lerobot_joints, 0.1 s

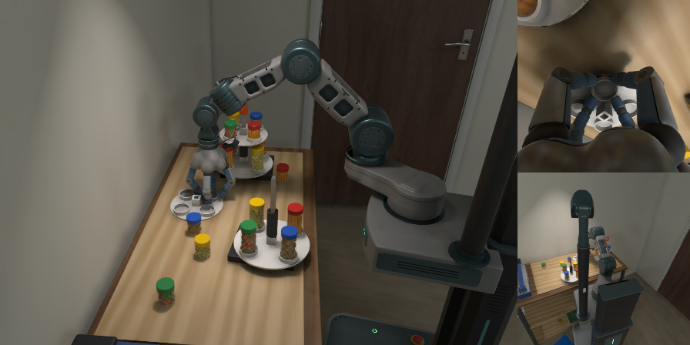R joints 31 -41 40 89 0 51 -91, 635 -8 37, 0 0 -100, -20 98 0, 42, tips 0 -29 156, 31 0 157, 0 32 157, -30 0 157. Torso joints 579. Base. Camera 200 1084 806, 22 -83 -51, -96 -26 2
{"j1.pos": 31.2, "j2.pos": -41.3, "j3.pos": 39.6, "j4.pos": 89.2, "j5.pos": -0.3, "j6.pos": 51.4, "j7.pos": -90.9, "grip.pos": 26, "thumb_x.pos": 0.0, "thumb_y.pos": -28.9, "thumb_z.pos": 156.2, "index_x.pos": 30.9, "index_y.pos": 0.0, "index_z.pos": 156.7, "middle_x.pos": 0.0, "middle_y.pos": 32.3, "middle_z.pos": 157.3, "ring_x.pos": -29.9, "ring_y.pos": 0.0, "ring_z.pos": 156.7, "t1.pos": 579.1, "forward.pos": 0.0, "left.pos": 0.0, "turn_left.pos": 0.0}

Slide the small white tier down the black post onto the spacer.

{"j1.pos": 31.1, "j2.pos": -41.4, "j3.pos": 37.0, "j4.pos": 89.2, "j5.pos": -0.1, "j6.pos": 53.8, "j7.pos": -90.9, "grip.pos": 17, "thumb_x.pos": 0.0, "thumb_y.pos": -18.5, "thumb_z.pos": 152.2, "index_x.pos": 11.5, "index_y.pos": 0.0, "index_z.pos": 148.7, "middle_x.pos": 0.0, "middle_y.pos": 11.3, "middle_z.pos": 148.7, "ring_x.pos": -11.4, "ring_y.pos": 0.0, "ring_z.pos": 148.7, "t1.pos": 579.1, "forward.pos": 0.1, "left.pos": 0.0, "turn_left.pos": 0.0}
